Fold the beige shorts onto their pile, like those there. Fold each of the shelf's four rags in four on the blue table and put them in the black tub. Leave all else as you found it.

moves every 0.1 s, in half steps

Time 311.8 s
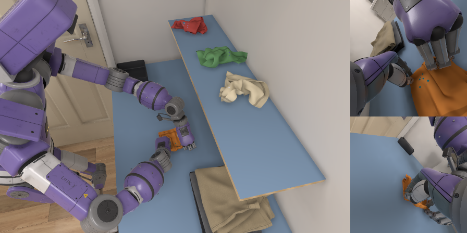C550 R483730393516594529483474595000t516544622i519556625m503558626r487560622e447662298 L509730399515597520467485593000t516460624i522445624m504445626r487440622e432664444

Rt499481503i502510501m501508499r500506500 Lt498513500i499489501m500489499r500495500
Rt499473502i503517500m501514498r500510500 Lt498521500i499482501m500483499r500490500
Rt499482501i501512500m500511500 Lt499514500i500488500m500489500
Rt500492500i500505500m500505500 Lt500505500i500496500m500496500
Rt500497500i499499500m500500501 Lm500501501
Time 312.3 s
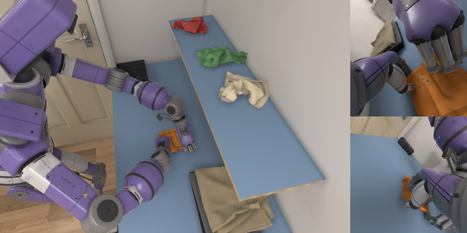C550 R483729393516594529483474595031t515524624i522571625m504570625r487570622e447661298 L509730399515597520467486593032t515477624i521430625m504430625r487431622e432664444

hold
R500502498 L500500500
Rt501497501
hold
hold
Rt501498501
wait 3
R500494498 L500492500
R500484498 L500482502
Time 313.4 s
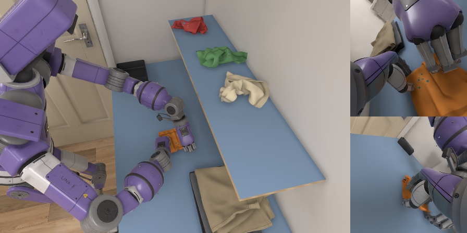C550 R483729392516595528483474595031t515523625i521569625m504570625r487570622e447661298 L509729399515597520467486593030t515476624i521431625m504431626r487430622e432664444

R502470500498500500500t501500500 L499470506498500500500
R499466506496500499500t500501499 L498466512496500499500
R496468522492500499500t500502499e526464511 L494468523494500499500
R491476537488500498500 L489478537492500499500
R491484547486500497500 L488486543491500496500
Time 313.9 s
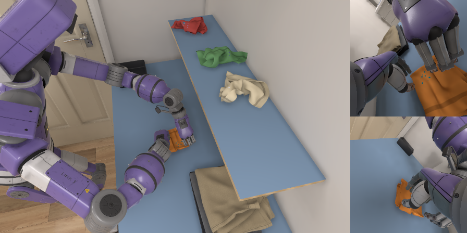C550 R482721396517596523483480596030t516524624i521569625m504570625r487570622e453654299 L508721404516597516467490594030t515476624i521431625m504431626r487430622e429663452

R489492549486500497500 L488494544491500496500
R487494548488500498500 L488496544490500498500
R487498546492500499500 L486500544492500499500
R487500548492500499500 L485502546494500499500
R487500546492500499500 L487502546494500497500
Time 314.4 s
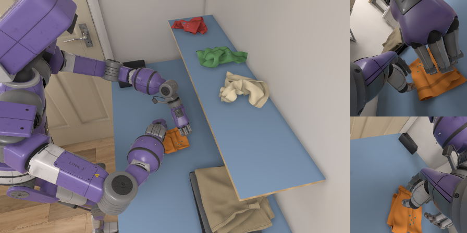C550 R479720409519597513482490598030t516524624i521569625m504570625r487570622e459653312 L504720416519598509467498594030t515476624i521431625m504431626r487430622e422665463

R488502544492500499500 L486502542492500499500
R488502541494500499500 L486502540494500499500e480500529
R490502533494500499500 L490504533496500499500e485498524
R494502523e507496526 L494504521
R496500511e505494515 L496502511498500500500
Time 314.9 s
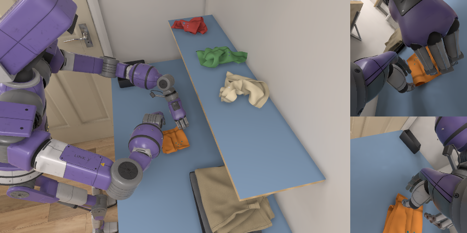C550 R476721419520598507482496598030t516524624i521569625m504570625r487570622e461654322 L501721425520598504467503594030t515476624i521431625m504431626r487430622e417665469

R499500504500500500500e501498504 L499500504
hold
hold
R500502500t499501500i500498500m500498500r500499500 L500502500t500499500i500502500m500501499r500501500
R502508502t500504499m500498499 L502508500498500500500t500497500m500502499
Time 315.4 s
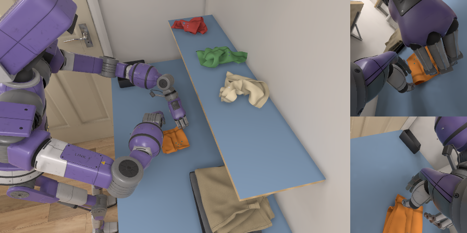C550 R476721419520598507482496598028t515525624i521568625m504569625r487569622e461653323 L501721426521598503467504594029t515476624i521432625m504432625r487431622e417665470

R503512505t500501500i500499500m500499500 L502512502t501490498i500505499m500504499
R505514505t500505499i500497499m500498499 L501516504496500497500t500499500i500501500m500500501
R506518503t501510498i500494498m500497499 L501518504496500497500t501493499i500505499m500502500
R504520503t500500501i500499500m499500500 L502520502496500499500t500504502i500498501m500498501
R504520501t500496501i500503501 L502520502t500504501m500499500
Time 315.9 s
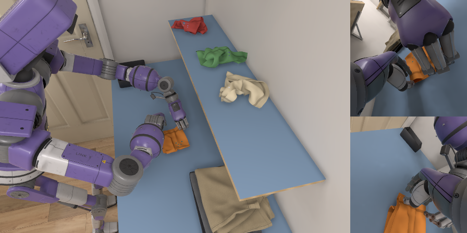C550 R478726420520598507482496598020t516531623i521565624m504567625r487569622e460655325 L502726427522598500467507594022t516471624i521435625m504433625r487431622e416667468

R502520500m500502501 L500520500498500500500
R500520500 L500518500
R500518502 L500516500
R500514500 L500512500
R500510500 L500510500
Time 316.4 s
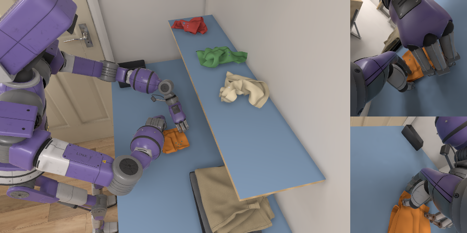C550 R478730421520598507482496598026t515526624i521568625m504568625r487569622e459658326 L502730427522598499467508594027t515475624i521433626m504432625r487431622e416669466

hold
Rt500499501 L500504500
hold
Li501499500
Lt500499500
Rt501509500i500492500m500491500r500491500
Li500499500
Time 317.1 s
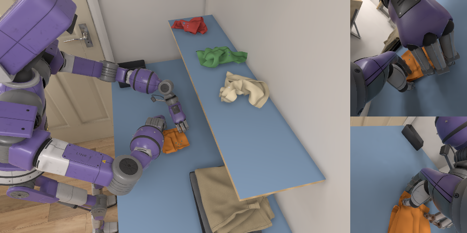C550 R478730421520598507482497598020t514529625i521564625m504564626r487564622e459658326 L502730427522598500467508594027t515474624i521432625m504432625r487431622e416669466

Ri500492500m500492500
hold
Li500499500
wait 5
Lt500501500i500503500m500503500r500502500
Lt501493500i500508500m500509500r500509500
Lt501486500m500509500
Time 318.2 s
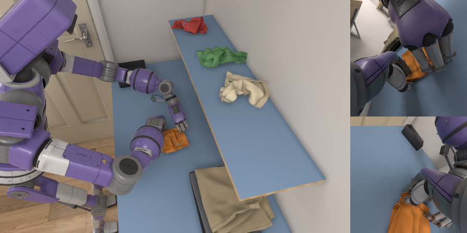C550 R478730421520598507482496598011t514533625i521559626m504558625r487560622e459658326 L502730427522598500467508594024t515474624i521435625m504436625r487434622e416669466

Li500507500
hold
hold
hold
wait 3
Rt502506500i500495500m500496500
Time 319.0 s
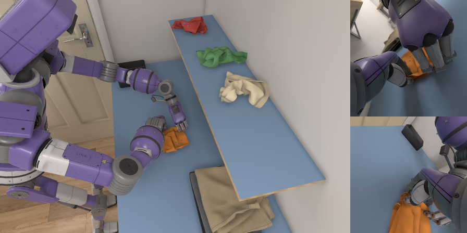C550 R478730421520598507482496598010t514533625i521559626m504558625r487560622e459658326 L502730426522598499467508594005t516461624i521440626m504442625r487440622e416669466

Rt504518496i499487495
Rt504517495
Ri500493497
Ri500491496
hold
hold
Ri499491495
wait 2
Ri499490494
Ri499489494 Lt503486495i500513495m500504500
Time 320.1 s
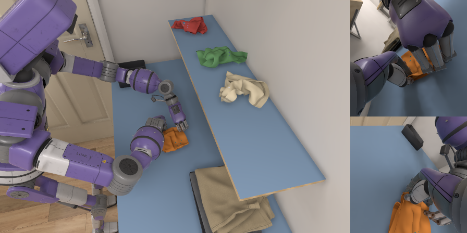C550 R478730421520598507482496598000t515540624i521554623m504556626r487560622e459658326 L502730426522598499467508594004t516461624i521440626m504442625r487440622e416669466

Lt502488495i499514494
Ri499488494 Lt502490496i499513494
Li499513494
hold
Ri500488494 Li499513494
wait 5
R500494498 L500494500504500501500
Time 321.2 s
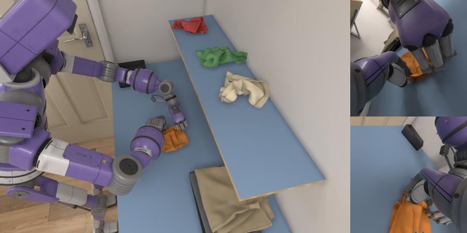C550 R478730421520598507482496598000t515539624i522553622m504556626r487560622e459658326 L502730426522598499467508594000t516459623i521444624m504444626r487440622e416669466

R500484498 L502484498506500501500
R501472494i499488494 L505470497506500501500
R502462490 L504462491
R503458484 L505458485502500502500
R506460479 L506460479
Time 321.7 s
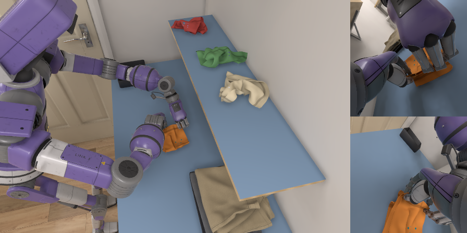C550 R478722418520598507482496598000t516539624i523552622m504556626r487560622e461654322 L503723425521598503467504594000t516459623i521444624m504444626r487440622e418666468

R509462475i497489494 L509460473
R509462473 L509462471
R509464471 L509464471
R508466467e504472468 L510464467
R511466465 L511468465
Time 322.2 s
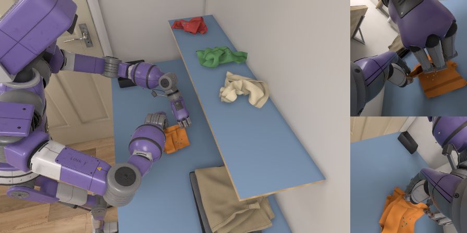C550 R481712411520598507482496598000t515539624i521552622m504556626r487560622e462648314 L505712417520598503467504594000t516459623i521444624m504444626r487440622e422663466

R511470463 L509470463
R511474461 L509474461e519484485
R509476461 L512476459
R511478461 L511478461
R511484463 L511484463
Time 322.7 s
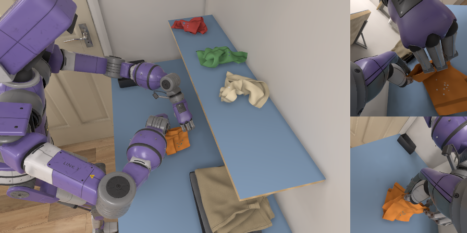C550 R484705400520598507482496598000t515539624i521552622m504556626r487560622e460642304 L508705406520598503467504594000t516459623i521444624m504444626r487440622e427660461

R509488471 L509488471
R506492479 L506492479
R502496488 L504496491500500498500
R501500496 L501498496
hold
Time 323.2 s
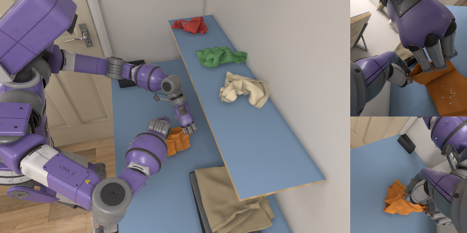C550 R485703395520598507482496598000t515539624i521552622m504556626r487560622e458641300 L509703401521598504467504594000t516459623i521444624m504444626r487440622e429659458

hold
hold
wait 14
R497502507 L499502508
R495506517 L495506517
R493510529 L493510527500502500500
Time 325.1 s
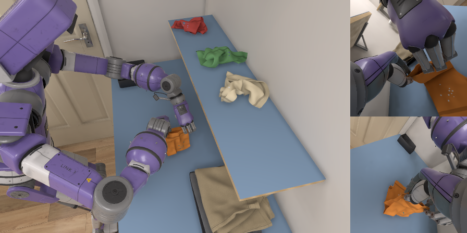C550 R484704398520598507482496598000t515539624i521552622m504556626r487560622e459642302 L508704404521598503467504594000t516459623i521444624m504444626r487440622e428659459

R489514535 L489514535
R489516539 L489520539500502500500
R489520539498500500500 L489522539498502500500
R489524539494500499500e512508543 L489524539494502499500
R489528539492500499500e512506545 L489530539492500499500
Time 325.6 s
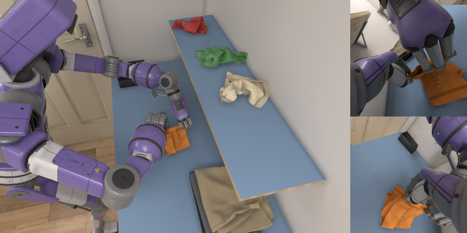C550 R481709408520598504482499598000t515539624i521552622m504556626r487560622e462645312 L505710414522598500469507595000t516459623i521444624m504444626r487440622e423662465

R489530537492500499500 L489532537492500499500
R490532533492500499500 L490532533493500497500
R492532533489500496500 L490534531491500496500
R492536533485500495500 L492536533487500495500
R492536531482500497500 L493536529483500495500
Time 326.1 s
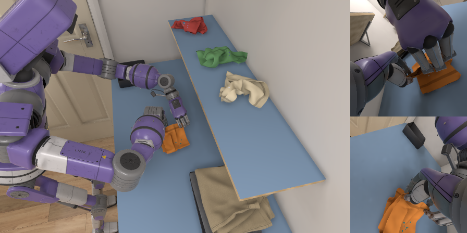C550 R479719417522597493482511598000t515539624i521552622m504556626r487560622e463648325 L503719423525596490469518594000t516459623i521444624m504444626r487440622e416667468

R490538531482500497500 L491540529481500494500
R491538525482500497500 L492540523481500494500
R494536519482500497500 L495538517483500493500
R497528514486500497500 L498530512489500494500
R497522507491500496500 L497522507493500497500
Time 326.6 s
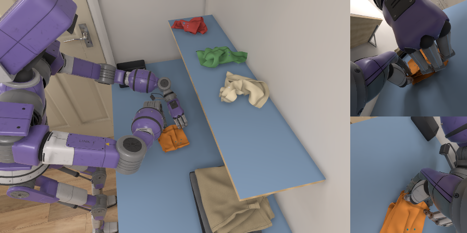C550 R478728422525594478483526595000t515539624i521552622m504556626r487560622e462651340 L502728428530592476471533590000t516459623i521444624m504444626r487440622e413673465

R497512504 L500512502
R500504502
L500500500
hold
hold
Rt500491501i500512505m500507499r500503500 Lt499511501i500493502m500493499r500497500
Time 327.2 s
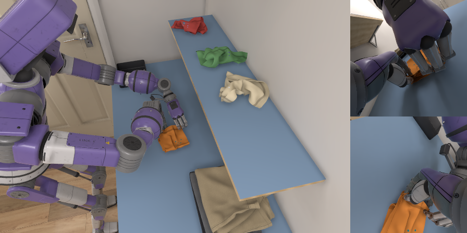C550 R477729422526594477483527595000t515539624i521552622m504556626r487560622e462652342 L501729428531592475471534589000t516459623i521444624m504444626r487440622e413674464

Rt500484500i500520504m500514498r500509500 Lt499519501i500486502m500486499r500492500
Rt500480500i500524504m500516498r500509500 Lt499523501i499481502m500484499r500490500
Rt500490500i500510500m500508500r500507500 Lt499512500i500490500m500492500
Rt500498500i500500499m500501501 Lt500504500i500498499
Li500503500m500502501
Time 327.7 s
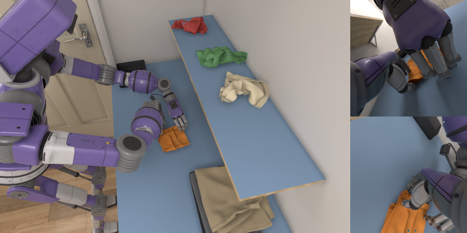C550 R477729422526594477483527595034t515522624i521572625m504571625r487570622e462652342 L501729427531592475471534590033t515477624i521429625m504429625r487430622e413674464

Rt500502500 Li500502500
Ri500499500 Lt500501501m500501500
L500502500t500500501
hold
L500502500498500500500
Lt501501500
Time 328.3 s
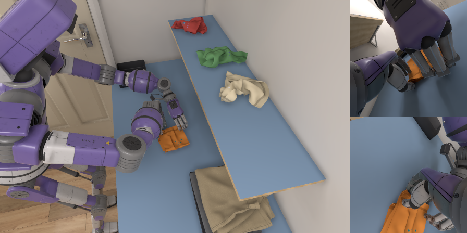C550 R477729422526594477483527595030t515524624i521570625m504569625r487570622e462652342 L501729428531592475471534589029t515475625i521431625m504431625r487430622e412673465

hold
hold
R499484506 L499486504
R496470511 L498470510500500502500
R496462509 L498460510
R499462506e510474502 L497464506t500499500e493486525
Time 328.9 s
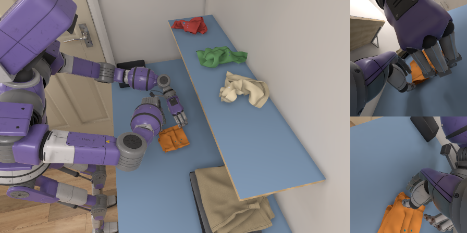C550 R477723424526594478483527595030t515524624i521570625m504569625r487570622e463650342 L501724429530592475471534589030t516476624i521431625m504431625r487430622e411672468

R502476502 L500478502
R500492500
L500498498
hold
hold
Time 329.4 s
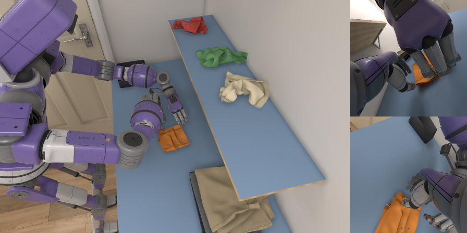C550 R477720424526594477483527595030t515524624i521570625m504569625r487570622e464647342 L501720430530592475471534589029t516475624i521431625m504431625r487430622e411671470

R496492487504504503500t500497500i500503500m500503500r500503500 L500496498502500500500t499503500i500497500m500497500r500498500
R493484472507510503500t500491500i500509500m500509500r500509500 L501492492506500501500t499505500i500495500m500495500r500495500
R490474457511516504500t500491500i500509500m500509500r500509500 L501486486507500503500
R488470447515520505500t500493500 L499484482509500506500t500503500
R485468436517524505500 L500488480511502506500m500499500
